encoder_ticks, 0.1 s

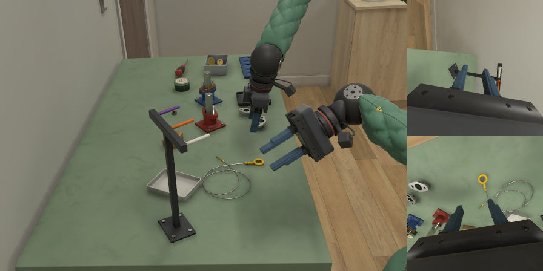R joints 116 2 -121 90 -73 66 -112, 770 182 139, 17 -9 -98, -18 97 -12, 56. L joints 24 82 -18 132 26 -81 -34, 685 554 262, 78 45 -43, 51 -6 86, 34. Torso joints 610. Camera 628 1337 775, 22 -84 -50, -97 -22 -5
3367,2074,671,3074,1215,2795,770,56,2322,2975,1849,3552,2346,1128,1666,34,610

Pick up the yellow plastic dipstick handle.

3328,2084,675,3085,1188,2742,764,56,2375,2888,1802,3539,2265,1142,1566,34,610
